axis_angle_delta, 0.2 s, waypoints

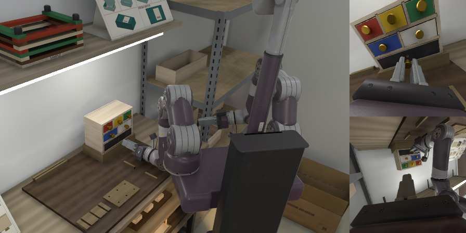R 421 0 211, 26 93 -26, -96 28 1, 0. L 467 340 85, 73 69 0, 60 -63 -50, 19. Base. Camera -866 490 1042, 83 -23 -51, -22 -97 8

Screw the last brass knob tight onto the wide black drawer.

right position: 0.0 0.0 0.0; rotation: -0.23 -0.37 0.90 0.2; gripper: 0.0
left position: 0.2 0.2 0.0; rotation: -0.62 -0.78 0.00 1.4; gripper: 0.0
base: 0.0 0.0 0.0
